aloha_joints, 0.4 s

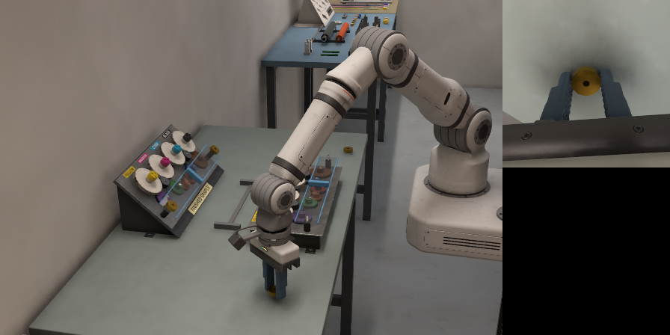R joints -54 47 87 0 46 2, 416 498 23, 0 0 -100, 79 -61 0, 29. Torso joints 503. Base. Camera 105 1619 823, 28 -87 -41, -96 -29 -3
[-0.951, 0.825, 1.515, -0.001, 0.801, 0.040, 0.26, 0.503, 0.000, 0.000, 0.000]

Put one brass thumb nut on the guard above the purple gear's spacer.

[-0.920, 0.668, 1.625, 0.000, 0.848, -0.122, 0.00, 0.503, 0.000, 0.000, 0.000]
